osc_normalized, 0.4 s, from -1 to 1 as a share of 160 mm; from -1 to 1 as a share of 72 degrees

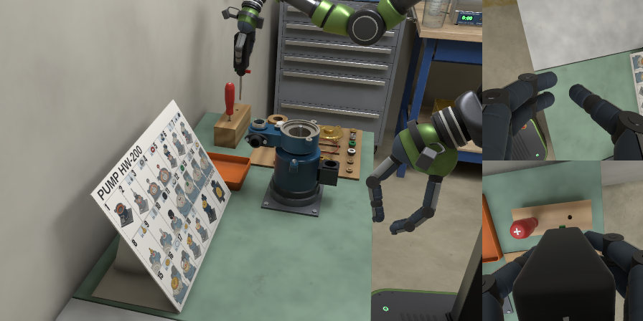R 686 -376 253, 16 -4 -99, -23 -97 0, 36, tips 0 -25 145, 12 28 146, -12 28 146. L 400 455 293, 34 25 -91, 87 -45 20, 13, tips 0 15 145, 12 -14 147, -12 -15 147. Base. Camera 590 1042 740, 5 -85 -52, -100 -7 2

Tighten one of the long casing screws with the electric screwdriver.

[-0.311, 0.475, 0.170, 0.003, 0.006, -0.092, 0.66, 0.000, 0.000, 0.000, 0.000, 0.000, 0.000, 0.000, 0.000, 0.000, -0.001, 0.002, -0.001, 0.000, 0.000, 0.000, 0.80, 0.000, 0.000, 0.000, 0.000, 0.000, 0.000, 0.000, 0.000, 0.000, 0.000, 0.000, 0.000]
